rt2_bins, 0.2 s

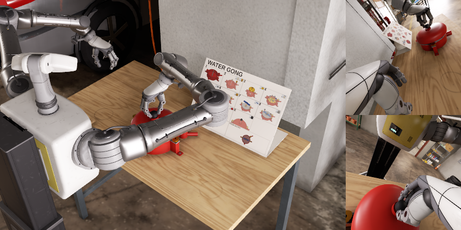R 510 -16 154, 0 -1 -100, -85 52 0, 20, tips 16 34 134, 26 71 135, 6 70 135, -11 45 63. L 608 401 178, 0 0 -100, -49 87 0, 49, tips 13 -18 134, 25 -84 135, 7 -83 135, -11 -43 71. Base. Camera -487 -1056 1273, 57 54 -62, 66 -75 -3

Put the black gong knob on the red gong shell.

0 128 127 128 127 127 45 242 128 128 128 128 126 128 128 127 128 128 128 127 128 128 128 128 128 128 134 128 128 128 128 128 128 128 128 128 128 128 128 128 128 128
